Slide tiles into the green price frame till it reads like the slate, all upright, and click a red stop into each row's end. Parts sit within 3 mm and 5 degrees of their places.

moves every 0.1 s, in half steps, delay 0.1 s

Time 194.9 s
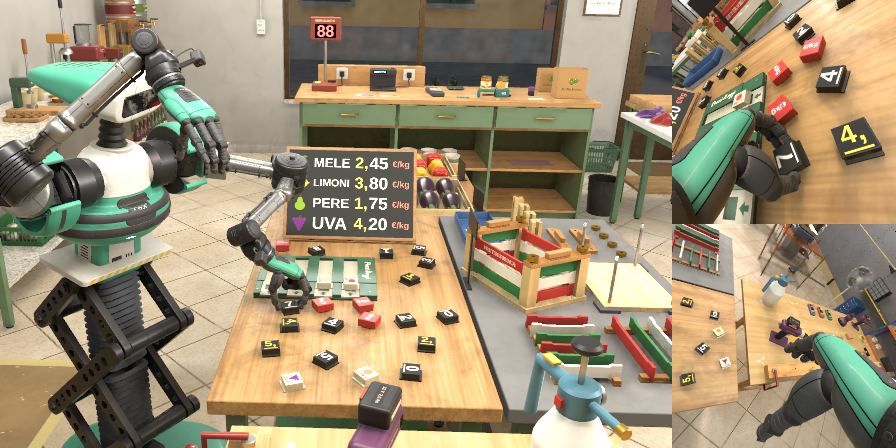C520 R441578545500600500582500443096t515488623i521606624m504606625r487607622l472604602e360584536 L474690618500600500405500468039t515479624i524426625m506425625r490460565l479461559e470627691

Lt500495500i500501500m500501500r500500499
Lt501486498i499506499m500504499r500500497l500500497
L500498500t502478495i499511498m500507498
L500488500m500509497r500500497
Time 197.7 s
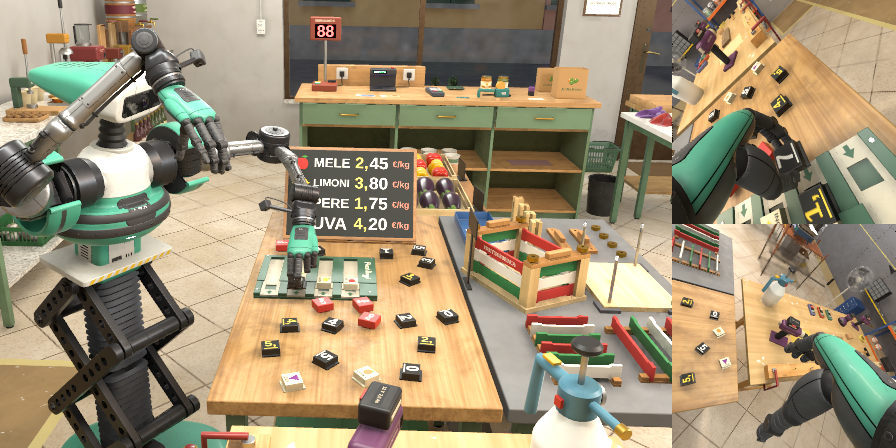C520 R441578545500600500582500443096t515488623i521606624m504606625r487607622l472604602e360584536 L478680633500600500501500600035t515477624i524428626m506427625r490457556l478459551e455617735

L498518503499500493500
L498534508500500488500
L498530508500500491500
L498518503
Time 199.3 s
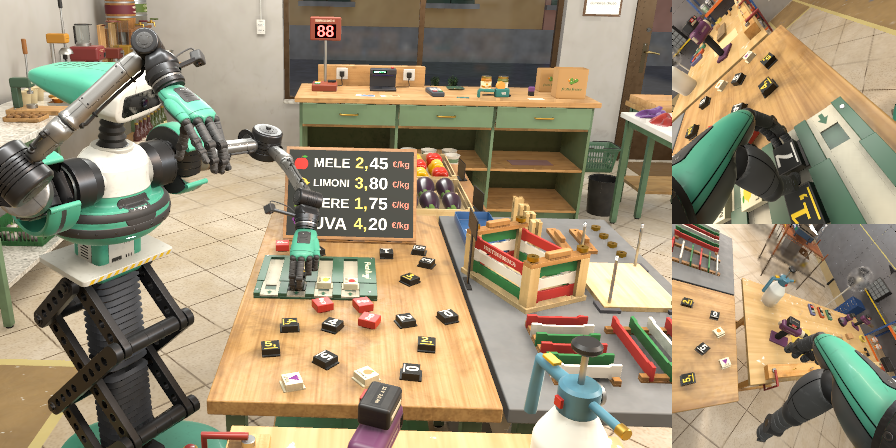C520 R441578545500600500582500443096t515488623i521606624m504606625r487607622l472604602e360584536 L477688647496600500501500600043t515481624i524423625m506423625r490457556l478459551e447617743

L500498537500500500500t500502500r500501504l501501506
L500498521r500501507
Ll501501504
L501500498r500501503
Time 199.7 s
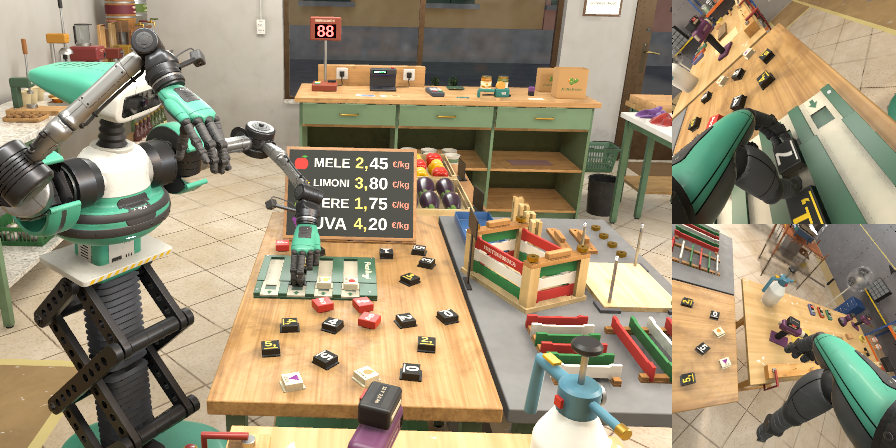C520 R441578545500600500582500443096t515488623i521606624m504606625r487607622l472604602e360584536 L477687655496600499501501600050t515485624i524421625m506421625r490459562l479461558e441616748

Lr500500501l500500501
L499498497r500500501
hold
hold
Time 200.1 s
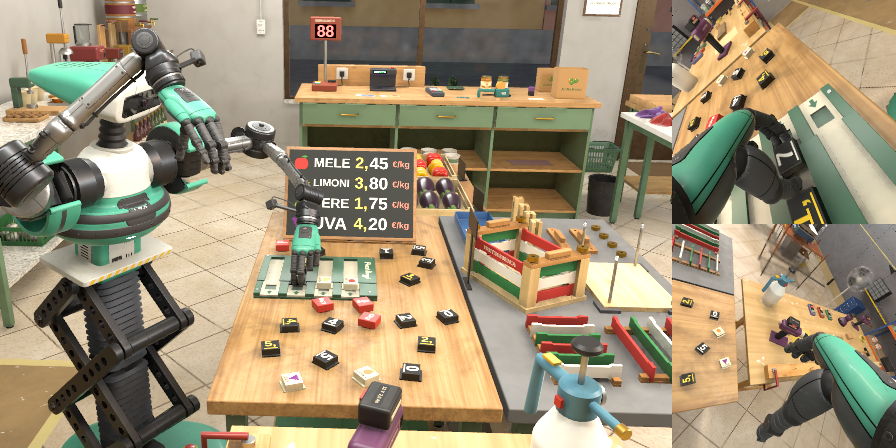C520 R441578545500600500582500443096t515488623i521606624m504606625r487607622l472604602e360584536 L478687654496600500501500600050t515485624i524421625m506421625r490460566l479461560e442616748

L500486500
L502470501500498500500
L510452508500492500500
L523440517500482500500
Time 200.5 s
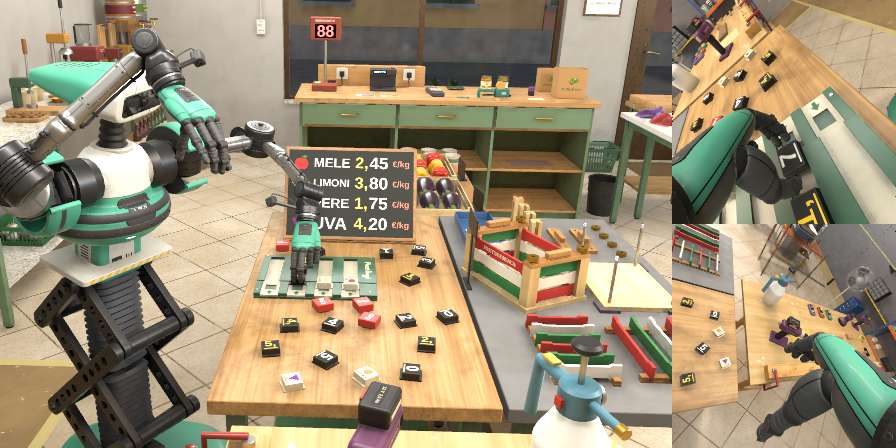C520 R441578545500600500582500443096t515488623i521606624m504606625r487607622l472604602e360584536 L478684654496600500501500600050t515485624i524421625m506421625r490460566l479461560e441616748

L547444535500472500500e477500517
L570460551500466500500e481502514
L584478558500462500500e488502509
L589488561501462498500e492498507
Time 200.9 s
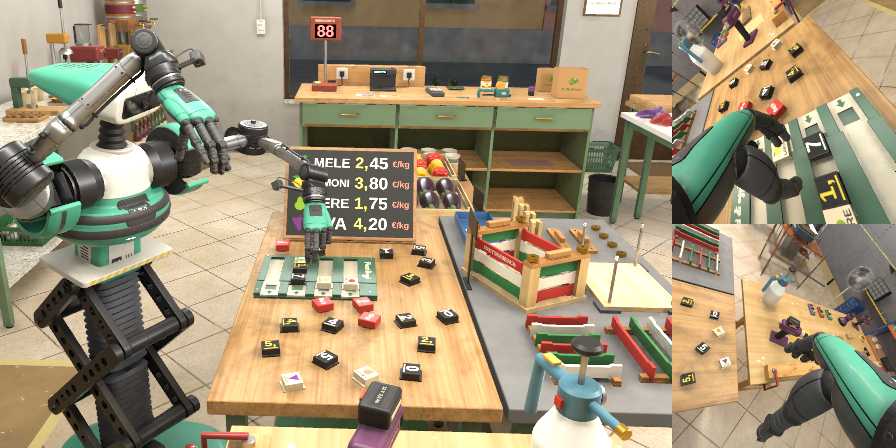C520 R441578545500600500582500443096t515488623i521606624m504606625r487607622l472604602e360585536 L487674661497600499482500598050t515485624i524421625m506421625r490460566l479461560e436616751

L588498563501462498500e498500503
L588500560501462498500e504502497
L588500560501462498500
L589498559501464498500
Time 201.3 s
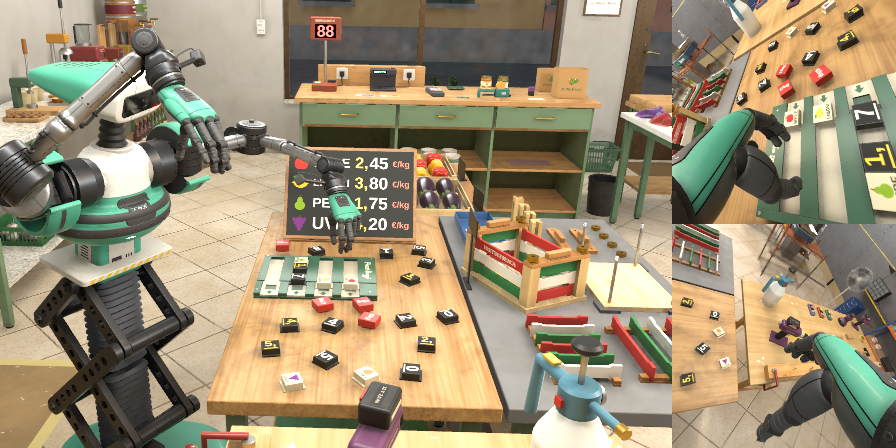C520 R441578545500600500582500443096t515488623i521606624m504606625r487607622l472604602e360584536 L507672674498600499455500589050t515485624i524421625m506421625r490460566l479461560e436616752

L589498559501464498500
L588500560501462498500
L588500560501462498500
L589500561501462498500
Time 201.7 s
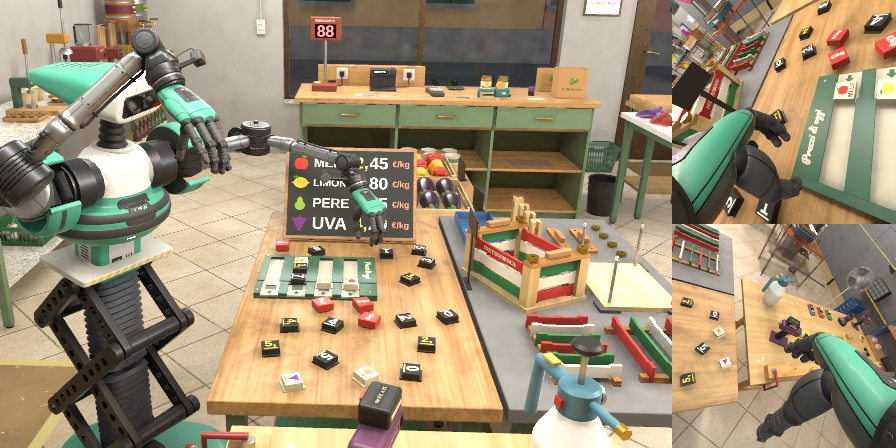C520 R441578545500600500582500443096t515488623i521606624m504606625r487607622l472604602e360584536 L526672687498600498432500573050t515485624i524421625m506421625r490460566l479461560e440615749

L589500561502462497500
L588504560504462497500
L589508559503462499500
L585512557501462498500e549502454
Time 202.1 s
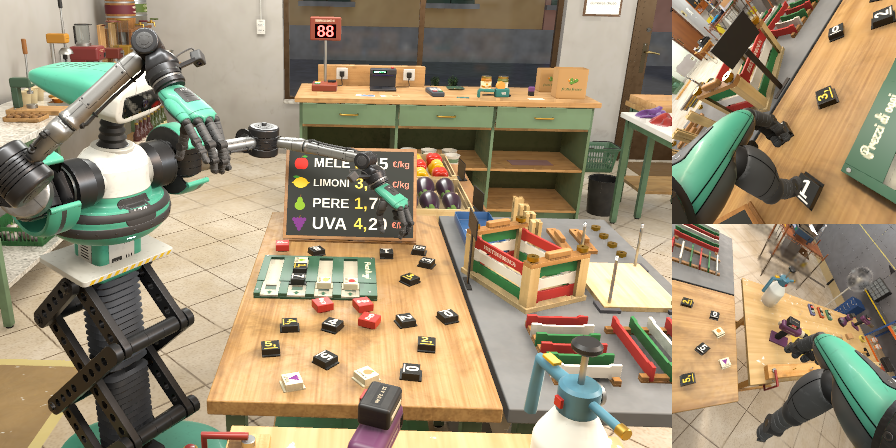C520 R441578545500600500582500443096t515488623i521606624m504606625r487607622l472604602e360584536 L545672701499600499414500552050t515485624i524421625m506421625r490460566l479461560e447616743

L576518549501466498500e543500451
L562520541504472497500
L542520528504480497500
L525518516501488498500
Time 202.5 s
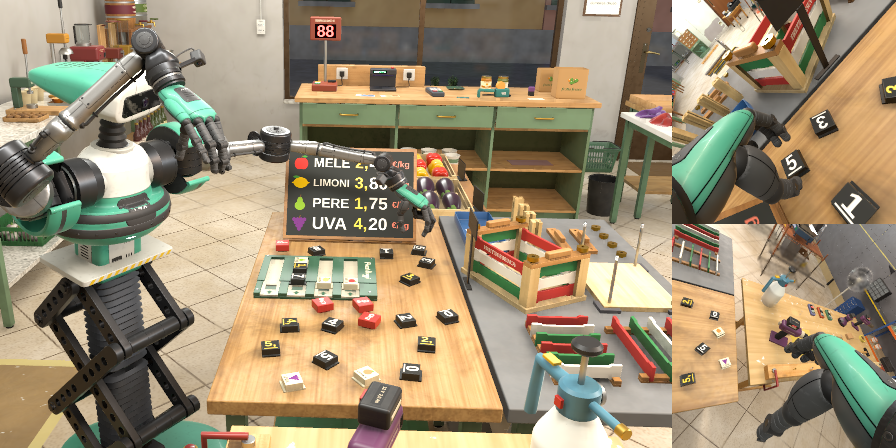C520 R441578545500600500582500443096t515488623i521606624m504606625r487607622l472604602e360584536 L561676712499600499404499529050t515486624i524421625m506421625r490460566l479461560e457616733

hold
hold
hold
L500500500
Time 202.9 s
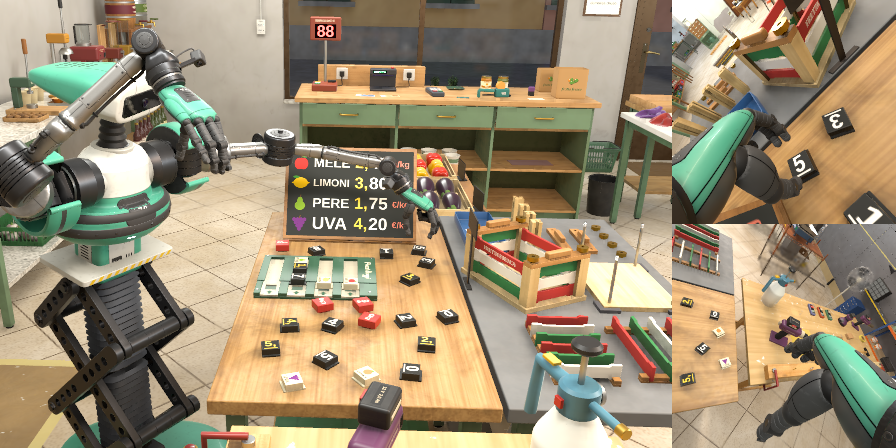C520 R441578545500600500582500443096t515488623i521606624m504606625r487607622l472604602e360584536 L565678714500600499403500524050t515486624i524421625m506421625r490460566l479461560e459617729

hold
L501502498
L501516498
L501532498503498499500
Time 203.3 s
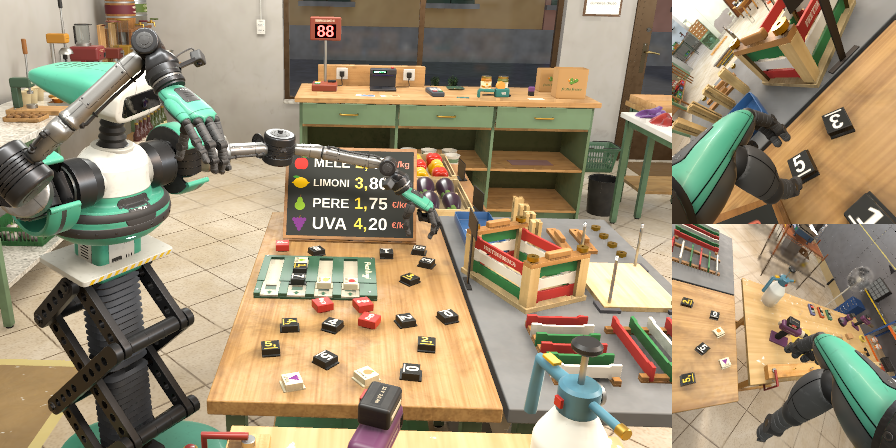C520 R441578545500600500582500443096t515488623i521606624m504606625r487607622l472604602e360584536 L565679714500600500403500524050t515486624i524421625m506421625r490460566l479461560e459618729

L503544499
L503544499500500500500t500497500i500503500m500502500
L500534500t500492500i500509500m500508500
L499522502t500498500i500501500m500501500
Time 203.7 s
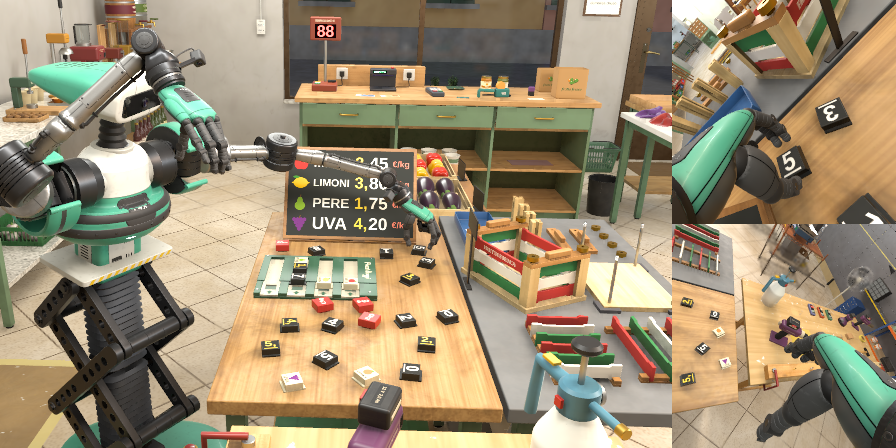C520 R441578545500600500582500443096t515488623i521606624m504606625r487607622l472604602e360584536 L565688713500600500403500523047t515484624i524423625m506422625r490460566l479461560e460620727

L499512502t501491499i499504499m500503499r500500499l500500499
Lt500497500i500505500m500503500r499500500l501500500
Lt500497500i500505500r500500501
L500500500t500503500i500499500m500504500r500500501
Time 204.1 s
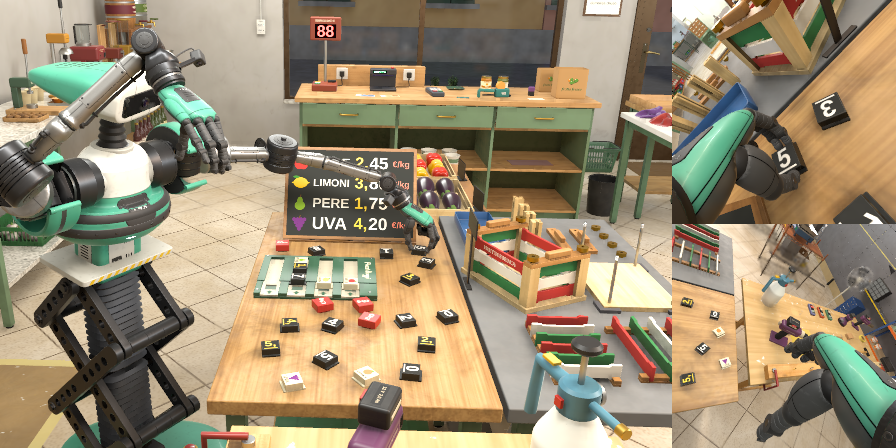C520 R441578545500600500582500443096t515488623i521606624m504606625r487607622l472604602e360584536 L565690714500600500403500523036t515478624i524428625m506427625r490460566l479461559e461622726

Lt500499500i500501500m500500501
Lt501490498i499506499m500503499r500500498l500500499
L498498499t501482496i499510498m500507498r500500497l500500497
L498488499t502479495i499511498m500509497r500500497
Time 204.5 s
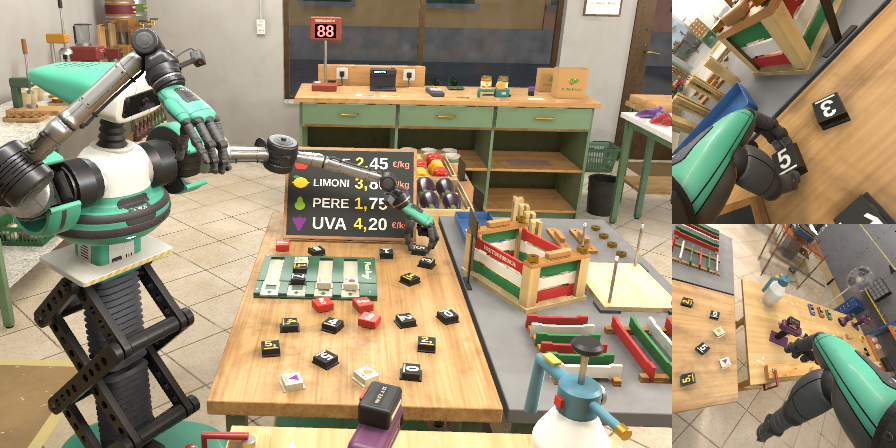C520 R441578545500600500582500443096t515488623i521606624m504606625r487607622l472604602e360584536 L565690714500600500403500523034t515477624i524429625m506429625r490460565l479461559e461622726

L498472499i499511497r500500497l501500497
L492448493500498500500t502480495i499512497m499510497r500500497
L481430485500496500500r500500497l501500498
L454434463500496500500r500500497l500500498
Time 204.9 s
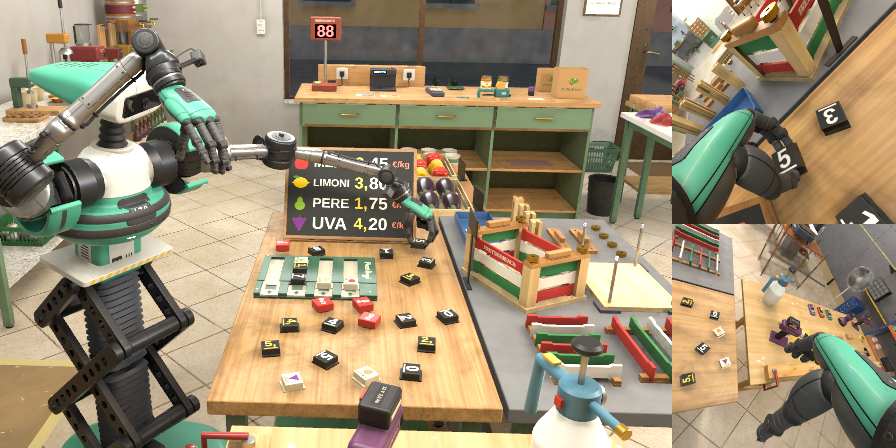C520 R441578545500600500582500443096t515488623i521606624m504606625r487607622l472604602e360584536 L564682712500600500402500522032t515477624i524430625m506430625r490460561l479461556e459619729

L430448440500496500500
L415468427499494502500m500509497r500499497l500500498
L410486423499494502500
L410498420499494502500
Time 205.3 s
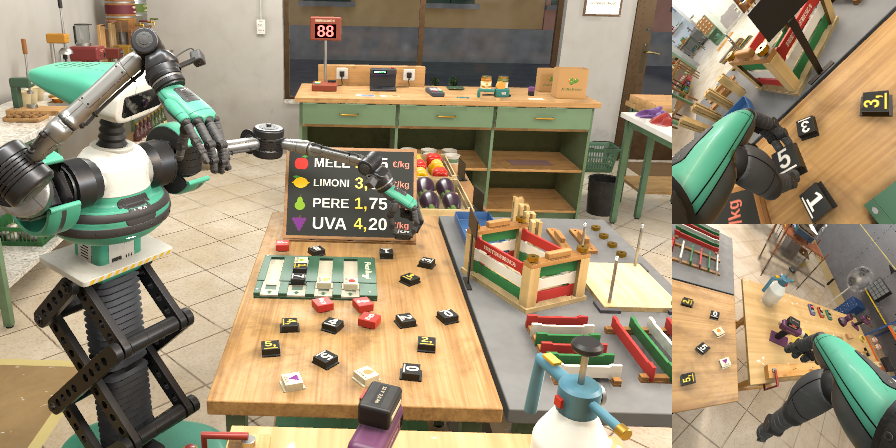C520 R441578545500600500582500443096t515488623i521606624m504606625r487607622l472604602e360584536 L549673700501600500402501518032t515477624i524430625m506430625r490460558l479461553e450616740

L408500419501494503500r499499499l500499499
L408502419501494503500
L408502419499494502500
L408502419499496502500r500499499l500499499
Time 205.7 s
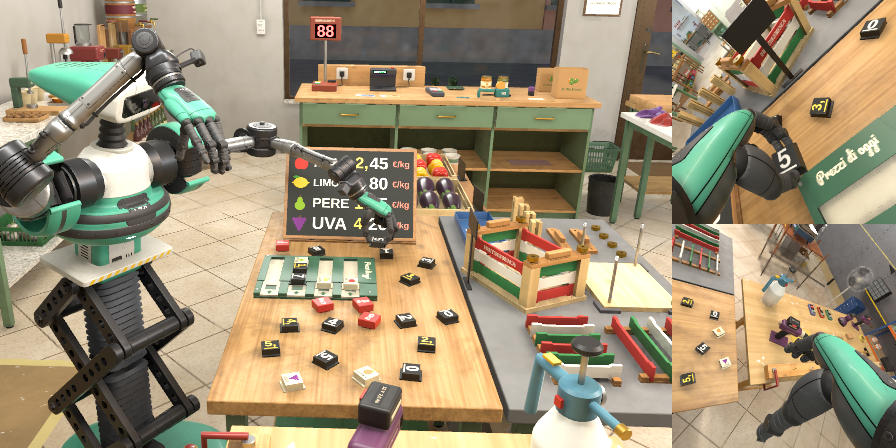C520 R441578545500600500582500443096t515488623i521606624m504606625r487607622l472604602e360584536 L529673682501600501401501513032t515477624i524430625m507430625r490459557l479460552e444615746

L407502421500496504500
L408504419500494504500
L410504420501494503500
L408504419501494503500
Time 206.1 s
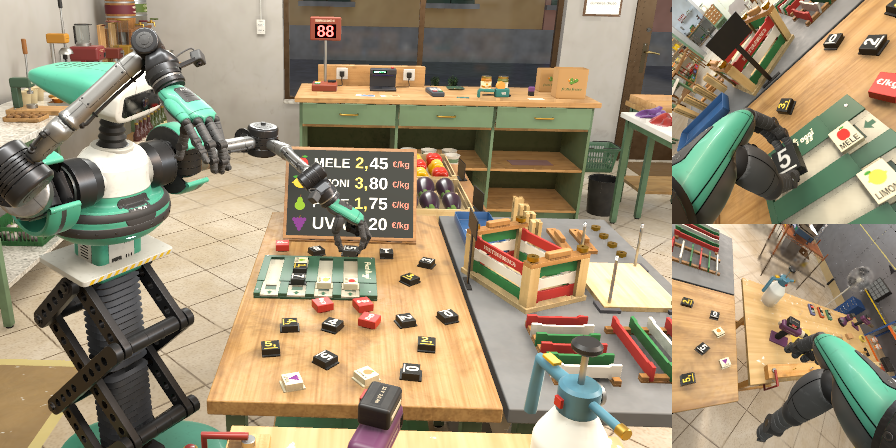C520 R441578545500600500582500443096t515488623i521606624m504606625r487607622l472604602e360584536 L510673665501600500400501509032t515477624i524430625m507430625r490458556l478459551e445616745

L408506419501494503500e543496460
L410510420501494503500e551492446
L412514423500496500500e552496435
L422526434502496501500e550502432
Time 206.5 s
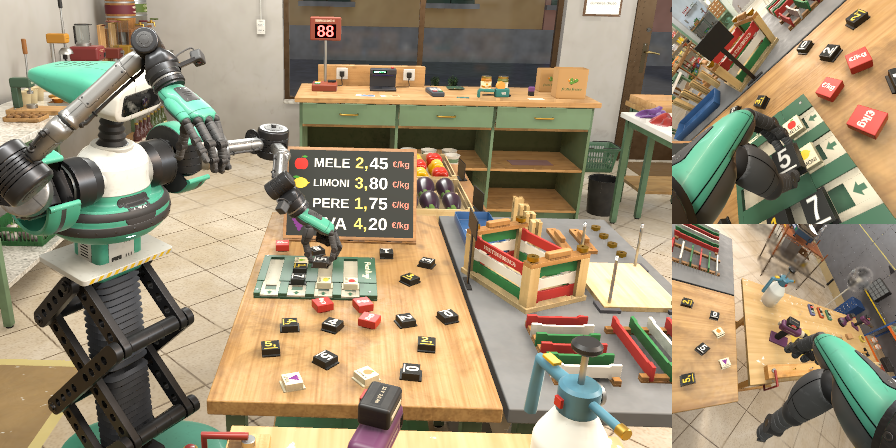C520 R441578545500600500582500443096t515488623i521606624m504606625r487607622l472604602e359584536 L490674648501600500400501504032t515477624i524430625m507430625r490458556l478459551e454615736

L439530445501496503500e541510436
L459528463e526510453
L476520482499498502500
L490510492
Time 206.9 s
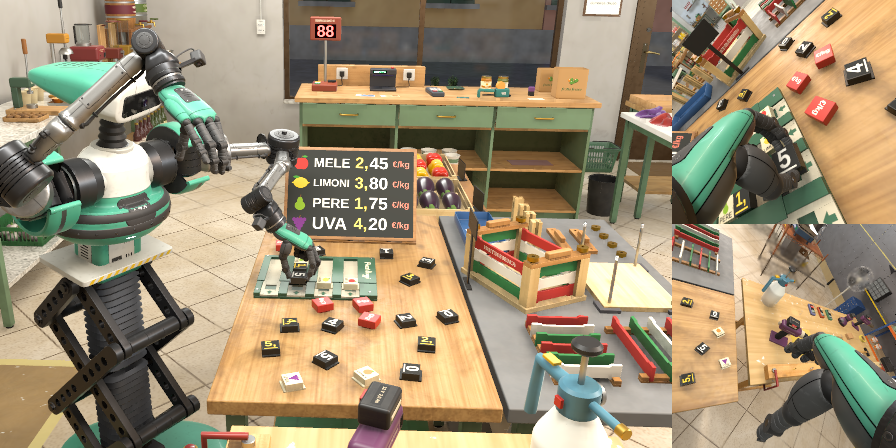C520 R441578544500600500582500443096t515488623i521606624m504606625r487607622l472604602e360584536 L478680638500600501400500502032t515477624i524430625m507430625r490458556l478459551e463617723

hold
L500500500
hold
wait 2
L500514504499498490500
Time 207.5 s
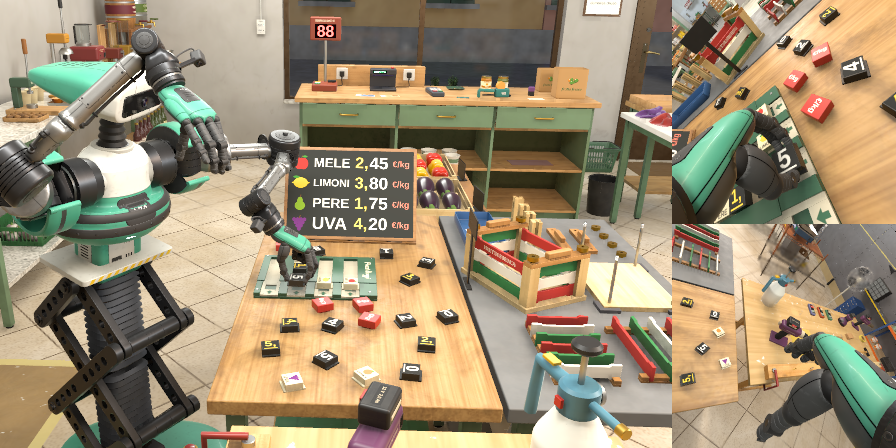C520 R441578545500600500582500443096t515488623i521606624m504606625r487607622l472604602e360584536 L478681638500600500400500501032t515477624i524430625m507430625r490458556l478459551e463617722

L498528508499496481500
L497526505499498486500
L499514502
L495508502499500502500
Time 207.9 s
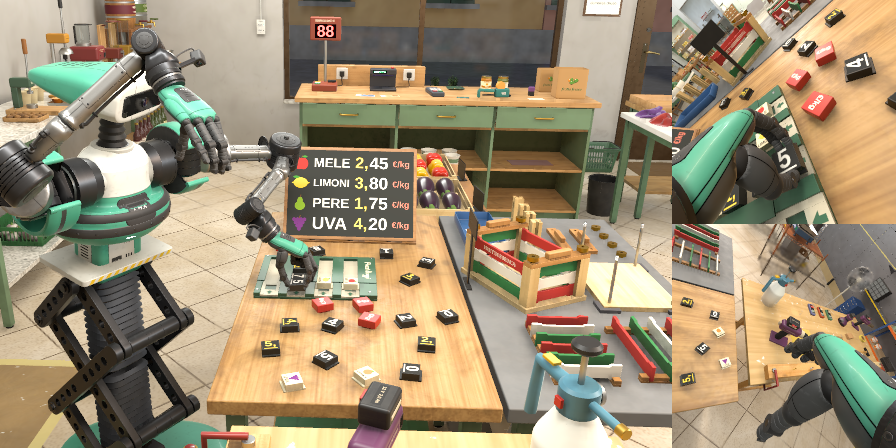C520 R441578545500600500582500443096t515488623i521606624m504606625r487607622l472604602e360584536 L478685639509600499400509500032t515477624i524430625m507430625r490458556l478459551e464619721

L492504502501500507500
L496502503500500512500
L503502504500500516500
L503504511
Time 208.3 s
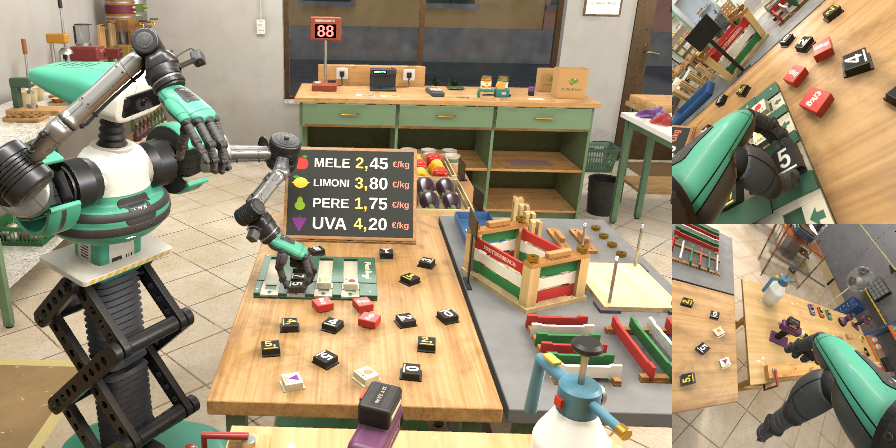C520 R441578545500600500582500443096t515488623i521606624m504606625r487607622l472604602e360584536 L477686639504600499400504500032t515476624i524430625m507429625r490458556l478459551e463620722

L504502521
L502500529
L501500535t502484496i499509498m499506498r500499500
L501500528t501495499i500503499m500502499
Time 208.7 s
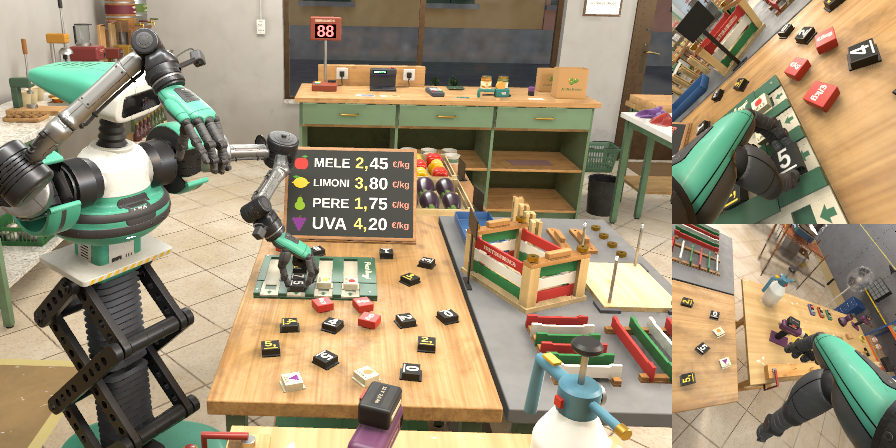C520 R441578545500600500582500443096t515488623i521606624m504606625r487607622l472604602e360584536 L478687643500600499400500500032t515477624i524430625m507430625r490458556l478459551e461619727

L499500518t500501500i500499500m500499500r500501500
L500500509t500501500i500499500m500499500r500501500
Lt500501500i500498500m500498500
Lt500502500i500498500m500498500
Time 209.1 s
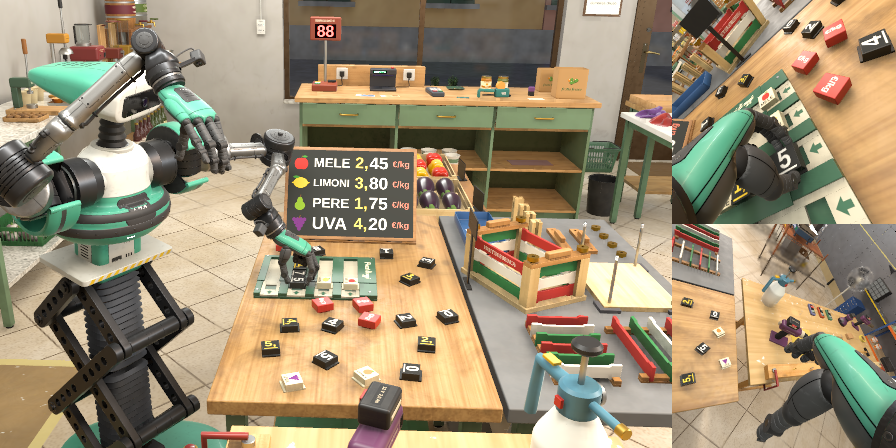C520 R441578545500600500582500443096t515488623i521606624m504606625r487607622l472604602e360584536 L478687647500600499400500500036t515479624i524429625m506428625r490458556l478459551e458619731

Lt500505500i500495500m500495500r500500501l500500501
Lr500502503l501502503
Lr500501506l501502505
L500498500r500501504l500501503
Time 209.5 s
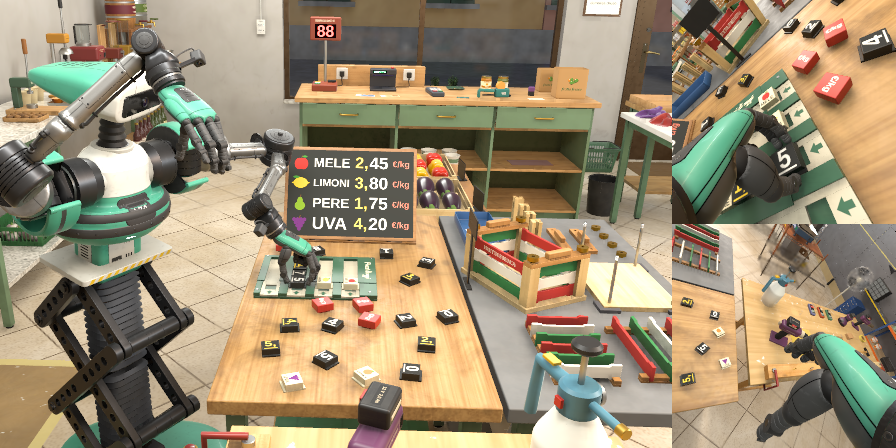C520 R441578545500600500582500443096t515488623i521606624m504606625r487607622l472604602e360584536 L478687647500600499400500500044t515483624i524424625m506424625r490459558l478460552e458619731

L500488500r500500503l500500502
L501474498500498500500r500500502l500500502
L505454491500492500500r500500502
L509444480500486500500t500503500i499497500m500497500r500500502
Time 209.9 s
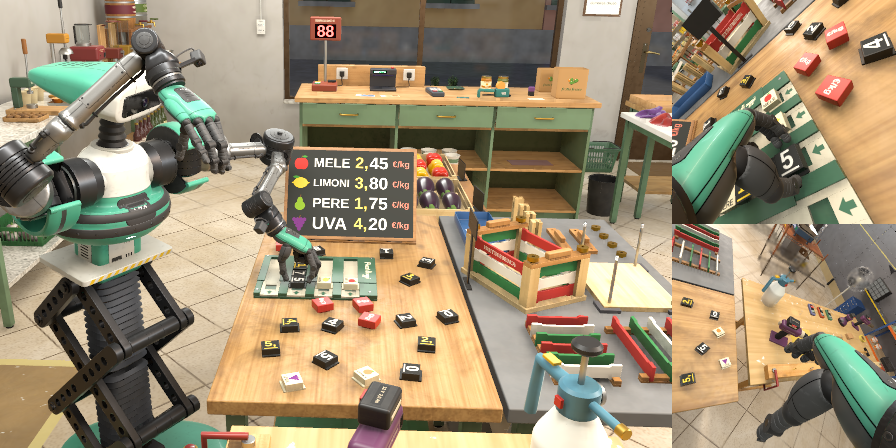C520 R441578545500600500582500443096t515488623i521606624m504606625r487607622l472604602e360584536 L478684647500600499400500499046t515484624i524423625m506423625r490460563l478461556e458618731

L525454455500476500500t500505500i499494500m500494500r500500502l501500502e540480437
L542472434502470501500t500505500r500500502
L549486420502466501500i500497500
L549498420500466500500l500500501
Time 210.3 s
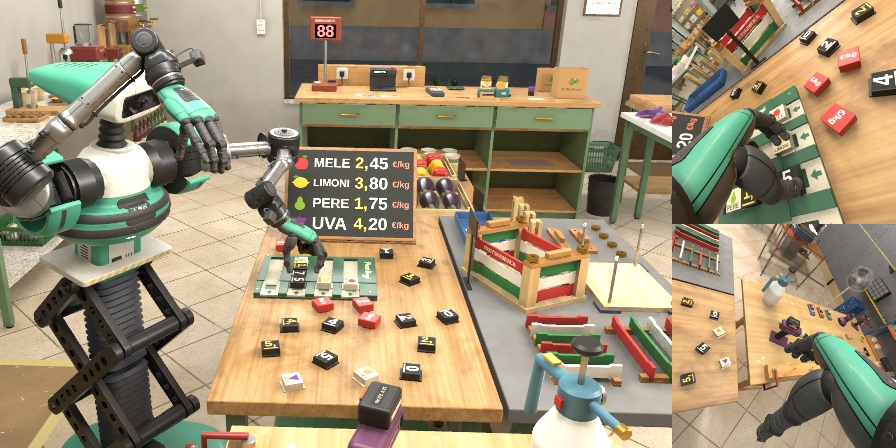C520 R441578545500600500582500443096t515488623i521606624m504606625r487607622l472604602e360584536 L483675639500600500401500483055t515488624i523418625m506418625r490460565l479461559e465615719

L542504429501470498500
L535506442501476498500
L525506459498484499500
L515504477498490499500
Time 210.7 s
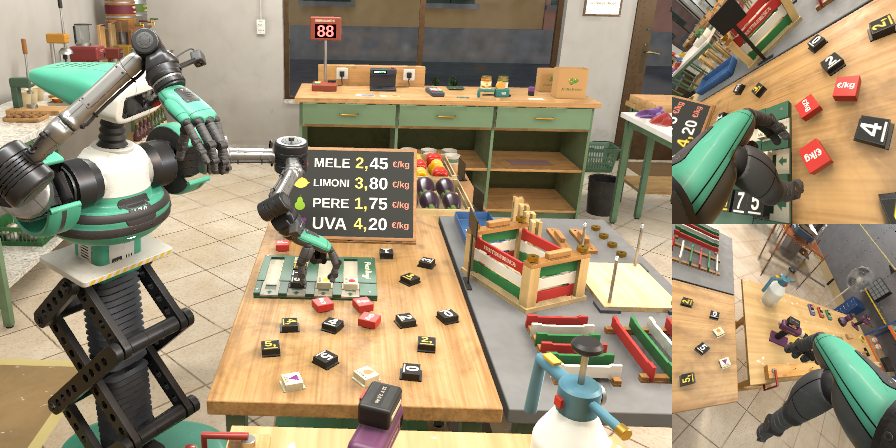C520 R441578545500600500582500443096t515488623i521606624m504606625r487607622l472604602e360584536 L493676623500600501408500461057t515489624i523418625m506417625r490460566l479461560e471616698

L508502490
L501500498
hold
hold
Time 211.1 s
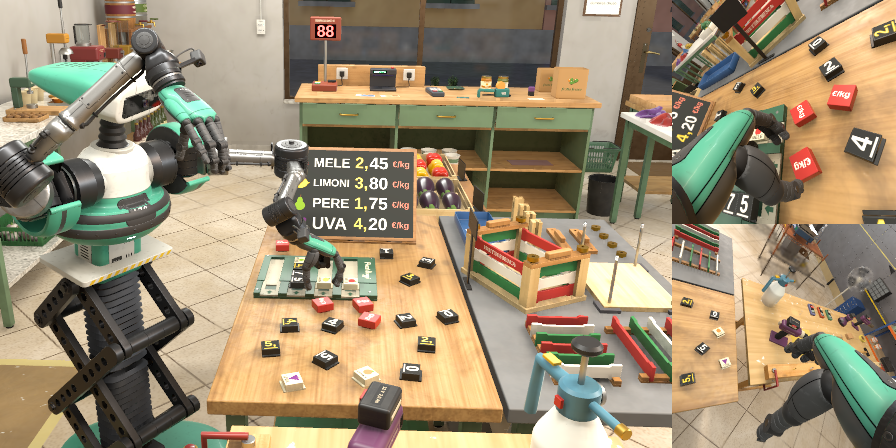C520 R441578545500600500582500443096t515488623i521606624m504606625r487607622l472604602e360584536 L495676620500600500410500457057t515489624i523418625m506417625r490460566l479461560e471617694

L501518503e500500500
L503536504e499506497
L503544502
L502544501t500497500i500503500m500502500
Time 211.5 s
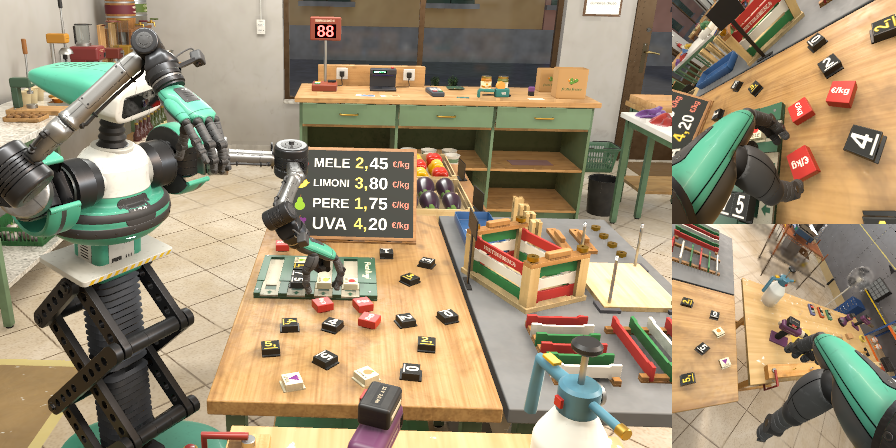C520 R441578545500600500582500443096t515488623i521606624m504606625r487607622l472604602e360584536 L495680620500600500410500457057t515489624i523418625m506417625r490460566l479461560e471618694

L499536502t500491500i500508500m500508500
L500524500t500498500i500501500m500501500
L500512500t500493500i500503500m500503500r500500499l500500499
L500504500t500499500i500502500m500502500r500500501l501500500
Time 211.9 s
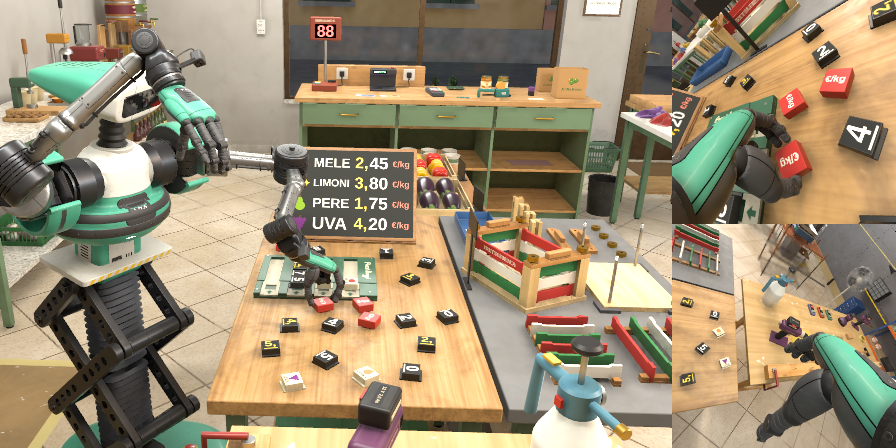C520 R441578545500600500582500443096t515488623i521606624m504606625r487607622l472604602e360584536 L495688620500600500410500457047t515484624i523423625m506422625r490460566l479461560e471621693

Lt500496500i500505500m500504500l501500500
Lt500496500i500505500m500504500r500500501
Lt500501500i500501500m500504500
Lt500495499i500503499m500502499r500500499
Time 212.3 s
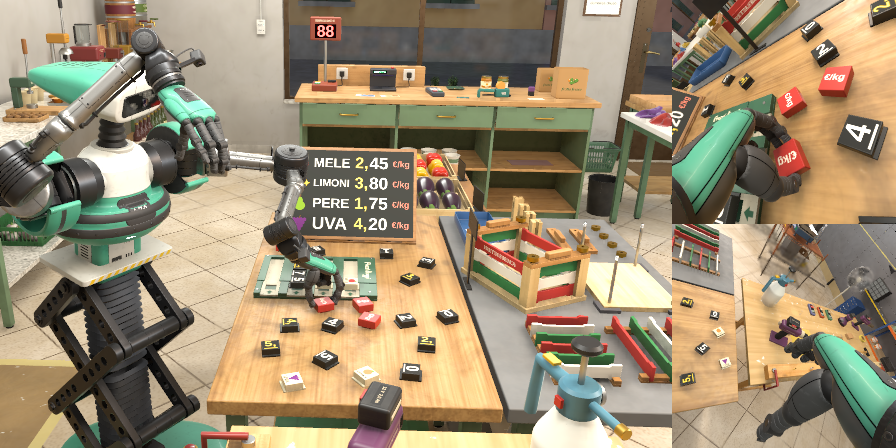C520 R441578545500600500582500443096t515488623i521606624m504606625r487607622l472604602e360584536 L495689620500600500410500457042t515482624i524425626m506425625r490460566l479461559e471621693

Lt501486498i499506499m500505499r500500497l500500498
L500486500t502477495i499510498m500508498l500500497
L499474502500502500500r500500497
L497468501500516500500t502479495i499512498m499511497r500500497l501500497
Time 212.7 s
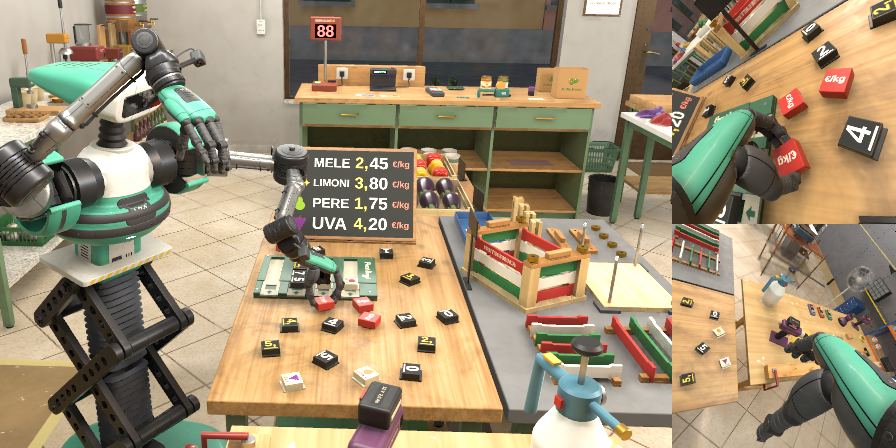C520 R441578545500600500582500443096t515488623i521606624m504606625r487607622l472604602e360584536 L495687620500600500410500457039t515479624i523426625m507425625r490460564l479461557e471621693

L497468501500534500500r500500497
L499472502501552498500r500500497l500500498e495478550
L498478503501564498500t501479495r500500497l500500498e491478561
L496480507500570500500e486484570
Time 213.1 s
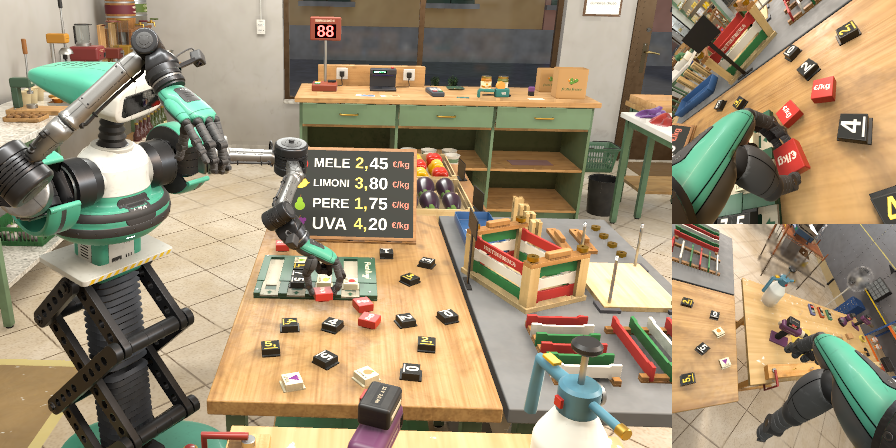C520 R441578545500600500582500443096t515488623i521606624m504606625r487607622l472604602e360584536 L495681620501600500401501486039t515480624i523426625m506426625r491460560l479461554e470617699

L493482508500572500500m500510497r500499498l500499498e481490574
L490486510500572500500e477494570
L490486510500570500500
L489488512499570502500t501480495r499499499l500499499
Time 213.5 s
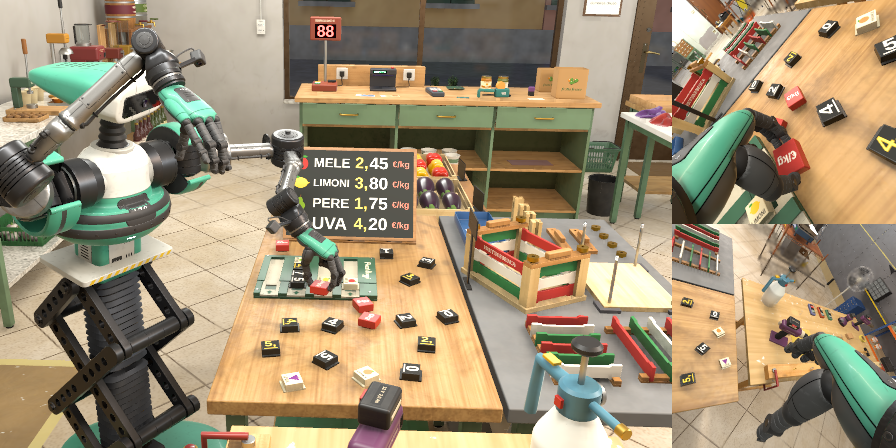C520 R441578545500600500582500443096t515488623i521606624m504606625r487607622l472604602e360584536 L493677622501600501408500538039t515480624i523426625m506426625r491459558l479460552e467615714

L486490513497570501500
L486494513498570499500
L487498516500572500500i499511498m500509498r500499499l500499499
L487498516499572502500
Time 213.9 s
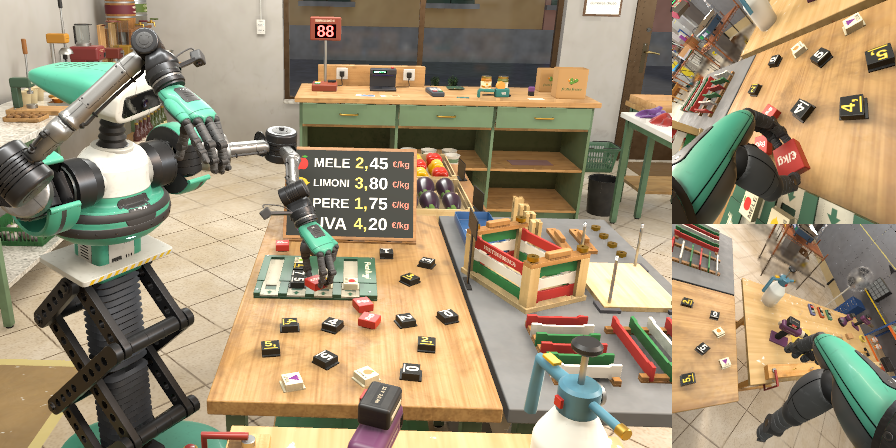C520 R441578545500600500582500443096t515488623i521606624m504606625r487607622l472604602e360584536 L490676625501600501440500580039t515480624i523426625m506426625r490459557l478459551e461615726

L488498514499570502500
L486500513500570500500
L486500513500570500500e503498495
L486502513501572503500e508496490
